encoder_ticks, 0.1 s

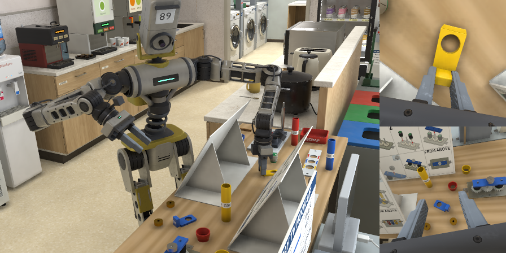R joints 31 78 -14 115 -84 58 -11, 476 -290 289, 62 50 -60, 63 -77 0, 51. L joints 83 49 -107 99 -98 69 116, 437 237 21, 0 0 -100, 90 -44 0, 23. Torso joints 463. Base. Camera 1538 -762 804, -79 48 -37, 53 85 -4
2399,2931,1885,3361,1096,2702,1926,51,2998,2608,826,3172,932,2830,3367,23,463,0,0,2048

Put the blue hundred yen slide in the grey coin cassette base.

2419,2889,1862,3324,1104,2737,1864,51,3011,2613,833,3182,942,2847,3366,0,463,0,0,2048
